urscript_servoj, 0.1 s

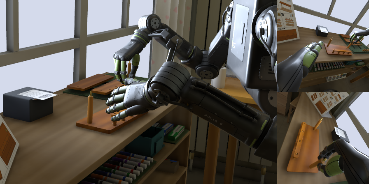R joints 12 44 2 121 67 -86 -15, 411 -261 107, 1 5 -100, 73 68 4, 7, tips 15 34 124, 24 57 126, 6 56 125, -10 43 56, -22 42 51. L joints -5 52 11 122 103 -71 21, 336 201 158, -34 -74 -58, -93 37 7, 29, tips 56 -104 74, 27 -143 97, 4 -153 102, -18 -145 97, -39 -122 87. Torso joints 384. Base. Camera 372 1247 469, 0 -97 -26, -100 -1 6
servoj([0.2108, 0.7691, 0.0292, 2.1082, 1.1760, -1.5049, -0.2540]) # right
rq_move(235) # right
set_thumb([0.015, 0.034, 0.124]) # right
set_index([0.024, 0.057, 0.126]) # right
set_middle([0.006, 0.056, 0.125]) # right
set_ring([-0.010, 0.043, 0.056]) # right
set_little([-0.022, 0.042, 0.051]) # right
servoj([-0.0933, 0.9100, 0.1837, 2.1245, 1.7992, -1.2379, 0.3611]) # left
rq_move(177) # left
set_thumb([0.056, -0.104, 0.074]) # left
set_index([0.027, -0.143, 0.097]) # left
set_middle([0.004, -0.153, 0.102]) # left
set_ring([-0.018, -0.145, 0.097]) # left
set_little([-0.039, -0.122, 0.087]) # left
set_torso([0.384])
set_base([0.000, 0.000, 0.0000])

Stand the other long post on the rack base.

servoj([0.1983, 0.7663, 0.0342, 2.1122, 1.1685, -1.4914, -0.2631]) # right
rq_move(255) # right
set_thumb([0.016, 0.045, 0.121]) # right
set_index([0.022, 0.049, 0.123]) # right
set_middle([0.006, 0.053, 0.124]) # right
set_thumb([0.056, -0.104, 0.075]) # left
set_index([0.027, -0.142, 0.098]) # left
set_middle([0.004, -0.154, 0.102]) # left
set_little([-0.040, -0.124, 0.084]) # left
set_base([0.000, 0.000, 0.0001])
